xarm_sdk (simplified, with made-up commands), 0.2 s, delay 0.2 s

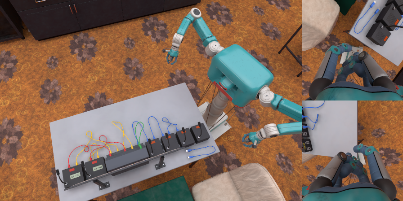R 357 -413 291, 38 18 -91, -82 -38 -42, 0, tips 0 18 95, 11 0 123, 0 -16 67, -12 0 123. L 358 407 291, 38 -17 -91, 82 -39 41, 0, tips 0 -18 95, 12 0 123, 0 16 67, -12 0 123. Base. Camera 1120 361 1659, -28 -37 -88, -82 58 1
right.set_servo_cartesian([356.6, -412.9, 290.7, -155.4, 0.1, -65.1])
right.set_gripper_position(0)
right.move_thumb(0.0, 18.2, 95.4)
right.move_index(11.4, 0.0, 123.1)
right.move_middle(0.0, -16.0, 66.7)
right.move_ring(-12.1, 0.0, 122.7)
left.set_servo_cartesian([358.5, 406.9, 290.5, 155.5, -0.2, 64.5])
left.set_gripper_position(0)
left.move_thumb(0.0, -18.1, 95.5)
left.move_index(11.9, 0.0, 123.3)
left.move_middle(0.0, 15.9, 66.7)
left.move_ring(-12.1, 0.0, 123.1)
base.move(0.0, 0.0, 0.0)

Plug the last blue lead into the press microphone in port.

right.set_servo_cartesian([357.1, -412.8, 290.6, -155.4, 0.1, -65.1])
right.move_thumb(0.0, 23.4, 85.4)
right.move_index(11.3, 0.0, 123.1)
right.move_middle(0.0, -15.9, 75.4)
right.move_ring(-11.5, 0.0, 122.0)
left.set_servo_cartesian([373.0, 399.5, 278.6, 155.5, -0.2, 64.5])
left.move_thumb(0.0, -23.1, 85.4)
left.move_index(11.4, 0.0, 122.8)
left.move_middle(0.0, 15.8, 75.0)
left.move_ring(-11.8, 0.0, 122.7)
base.move(0.5, 0.0, 0.0)
